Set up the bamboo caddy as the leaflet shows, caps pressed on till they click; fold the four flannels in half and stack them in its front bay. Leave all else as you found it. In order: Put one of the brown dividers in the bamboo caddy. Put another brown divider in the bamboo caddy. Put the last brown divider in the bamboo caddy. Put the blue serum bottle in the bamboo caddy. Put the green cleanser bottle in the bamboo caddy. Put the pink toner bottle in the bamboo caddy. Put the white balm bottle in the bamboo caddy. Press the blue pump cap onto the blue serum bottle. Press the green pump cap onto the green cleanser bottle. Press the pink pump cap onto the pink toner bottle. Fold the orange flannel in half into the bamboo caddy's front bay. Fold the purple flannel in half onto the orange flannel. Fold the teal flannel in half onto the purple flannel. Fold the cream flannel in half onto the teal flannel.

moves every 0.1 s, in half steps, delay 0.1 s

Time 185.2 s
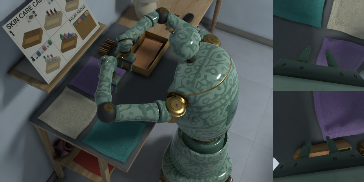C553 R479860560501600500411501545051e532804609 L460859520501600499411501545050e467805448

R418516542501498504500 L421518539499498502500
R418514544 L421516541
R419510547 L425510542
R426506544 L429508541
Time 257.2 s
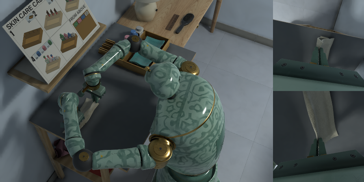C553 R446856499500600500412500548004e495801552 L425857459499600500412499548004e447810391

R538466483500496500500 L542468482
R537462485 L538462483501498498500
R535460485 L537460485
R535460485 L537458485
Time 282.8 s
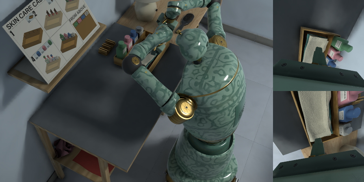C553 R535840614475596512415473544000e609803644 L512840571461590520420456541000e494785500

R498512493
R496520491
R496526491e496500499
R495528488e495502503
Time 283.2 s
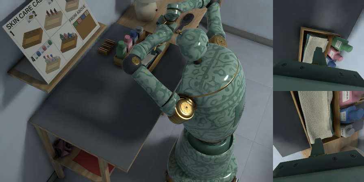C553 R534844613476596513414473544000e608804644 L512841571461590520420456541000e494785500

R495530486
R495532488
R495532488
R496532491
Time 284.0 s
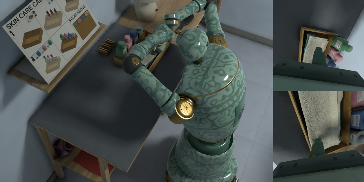C553 R532858609475596513414472544000e604808645 L512841571461590520420456541000e494785500

R502514499
R498506499
R495500503
R493500504
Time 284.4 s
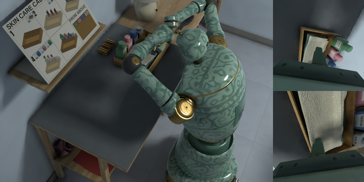C553 R532860609475596513414472544000e604809645 L512840571461590520420456541000e494785500

R493500504
R493500504
R491498504
R493498504
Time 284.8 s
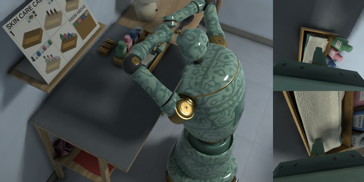C553 R530861610475596513414472544000e603809645 L512841571461590520420456541000e494785500

R495500503
hold
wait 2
R498502499
R495504503
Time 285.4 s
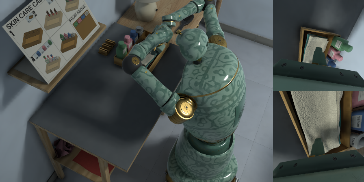C553 R529861611475596513414472544000e602809645 L512840571461590520420456541000e494785500

R493504504
R491502504
R493500502
hold
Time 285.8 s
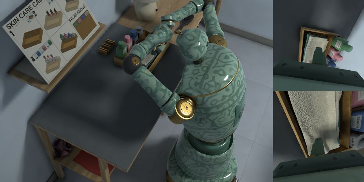C553 R527861612475596513414472544000e601809645 L512840571461590520420456541000e494785500

hold
hold
hold
R500490500
R500480500
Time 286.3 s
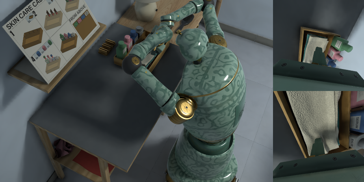C553 R527861612475596513414472544000e601809645 L512841571461590520420456541000e494785500

R500472500
R502466501
R505460503499500498500
R511458507
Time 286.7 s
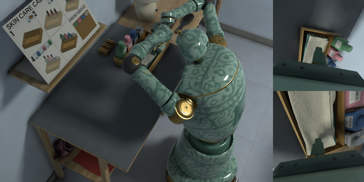C553 R527854612476596512414473544000e602806645 L512841571461590520420456541000e494785500

R514460510499500498500
R515460512499500496500
R518460511497500495500
R516462510499500496500
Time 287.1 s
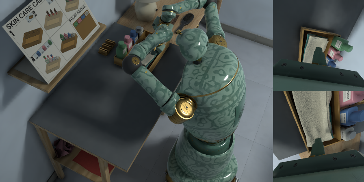C553 R530846614478597511414476544000e604804644 L512841571461590520420456541000e494785500

R515466512499500496500
R514470510
R511476507499502498500
R507482504
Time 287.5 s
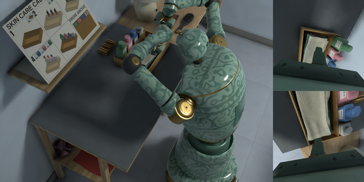C553 R533839617481598510413478545000e607801644 L512841571461590520420456541000e494785500

R503490503
R502496501
hold
hold
R506492502501500498540 L502492486501500498540
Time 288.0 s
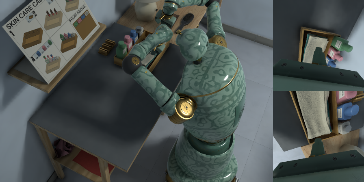C553 R534838617481598510413479545000e607801644 L512841571461590520420456541000e494785500

R512484503499500498540 L501486473501500498540
R515478504499500498540e516488496 L502478461500500500540e489484470
R517474505501498498540 L502474453498500499540e488482461
R521470506501500498540 L502470445499500498540
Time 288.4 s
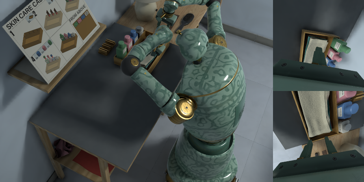C553 R536834618483598509413480545057e610799643 L512837565462590520420457541000e491782494

R523468506499500498539 L502468440499500498540
R525468509 L502468438499500498540
R523468508499500498500 L503468441497500497540
R523468508 L504468439497498497540
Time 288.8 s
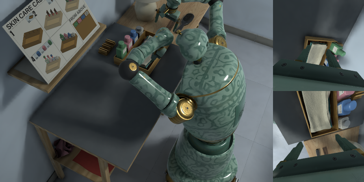C553 R540829620484598508412482545110e612798643 L513832554463591520419458542067e490778485

R523468506499500496500 L502468438499498498530
R525468509e505496497 L502468438499500498500
R523468508e506502500 L502468440497500497500
R521472508499500498500e507496498 L502472447497500497500
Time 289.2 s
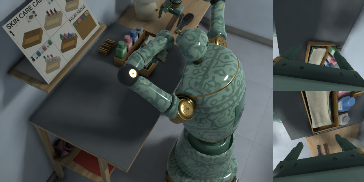C553 R545822621486599507412484545110e615797642 L513825541465592519418460542110e490773472

R519474505 L502474453
R515480504501500498500 L502480461
R510486503501500498500 L501486473
R506492502 L502492486499500498500
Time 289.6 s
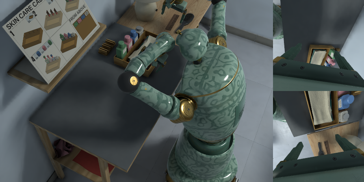C553 R549816623487599506412485545110e617796642 L513820531466592518418462542110e491770462

hold
hold
hold
hold
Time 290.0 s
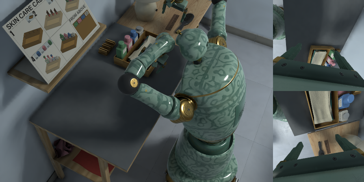C553 R550815623488599506412486545110e617795641 L514819529467593517417463542110e491770460

hold
hold
hold
hold
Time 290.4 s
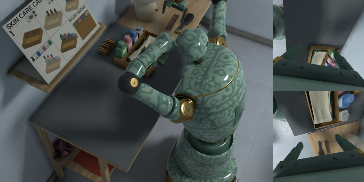C553 R550815623488599506412486545110e617795641 L514819529467593517417463542110e491770460

hold
hold
hold
hold
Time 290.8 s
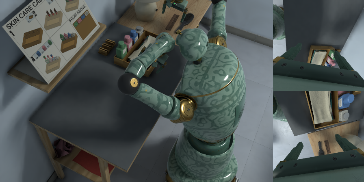C553 R550815623488599506412486545110e617795641 L514819529467593517417463542110e491770460

done
